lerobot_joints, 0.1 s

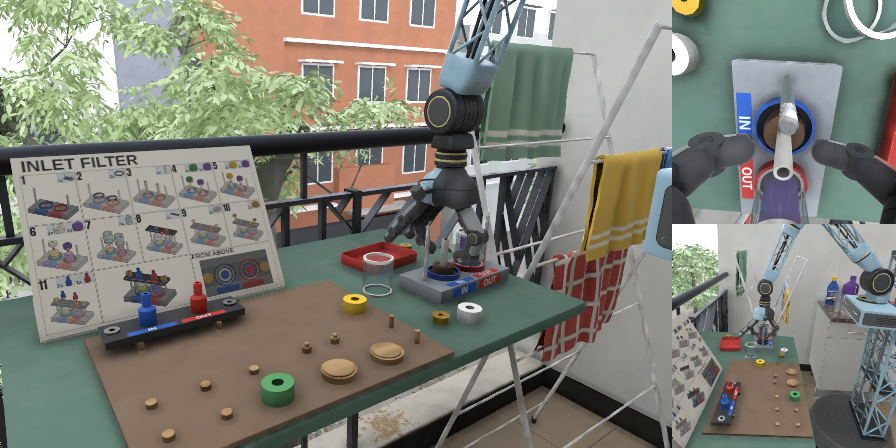R joints -5 43 1 117 -2 21 -1, 629 52 69, -1 0 -100, 99 14 -1, 47, tips 0 -37 158, 30 125 157, 0 34 160, -30 123 158. Torso joints 586. Base. Camera -64 698 386, 83 -48 -27, -50 -87 2
{"j1.pos": -4.8, "j2.pos": 42.8, "j3.pos": 0.6, "j4.pos": 116.6, "j5.pos": -1.6, "j6.pos": 21.0, "j7.pos": -1.3, "grip.pos": 31, "thumb_x.pos": 0.0, "thumb_y.pos": -36.8, "thumb_z.pos": 158.0, "index_x.pos": 30.3, "index_y.pos": 124.9, "index_z.pos": 156.8, "middle_x.pos": 0.0, "middle_y.pos": 33.9, "middle_z.pos": 159.7, "ring_x.pos": -30.3, "ring_y.pos": 123.2, "ring_z.pos": 158.4, "t1.pos": 585.8, "forward.pos": 0.0, "left.pos": 0.0, "turn_left.pos": 0.0}

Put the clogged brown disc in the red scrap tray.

{"j1.pos": -4.9, "j2.pos": 45.1, "j3.pos": 0.5, "j4.pos": 116.3, "j5.pos": -1.7, "j6.pos": 18.8, "j7.pos": -1.3, "grip.pos": 32, "thumb_x.pos": 0.0, "thumb_y.pos": -37.1, "thumb_z.pos": 158.5, "index_x.pos": 30.3, "index_y.pos": 125.2, "index_z.pos": 156.9, "middle_x.pos": 0.0, "middle_y.pos": 34.2, "middle_z.pos": 159.8, "ring_x.pos": -30.3, "ring_y.pos": 125.1, "ring_z.pos": 156.6, "t1.pos": 585.9, "forward.pos": -0.1, "left.pos": 0.0, "turn_left.pos": 0.0}
